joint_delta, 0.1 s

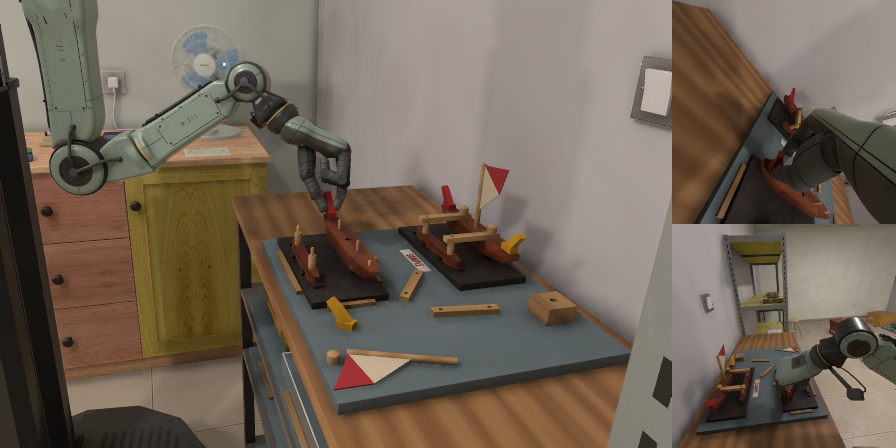R joints 7 -7 130 -11 -79 -16, 514 -90 940, 8 -33 -94, 100 2 8, 0, tips 19 45 149, 21 70 150, 8 54 76, -14 51 68. Torso joints 690. Camera 337 -1093 1293, 17 92 -36, 98 -17 3

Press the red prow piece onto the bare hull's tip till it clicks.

R497496490493511509500t503517494i503483494m500500500r500500500
